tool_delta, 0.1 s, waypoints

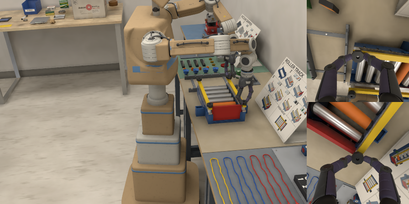R 424 878 1476, 0 100 0, 82 0 57, 26, tips 0 -22 145, 0 21 146. L 405 878 1781, 0 100 0, 24 0 -97, 25, tips 0 21 145, 0 -21 146. Base. Camera 995, -3 50 86, 100 5 0

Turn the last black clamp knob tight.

R500500500500500536486t500520492i500468485 L500500499500500535486t500477490i500534484
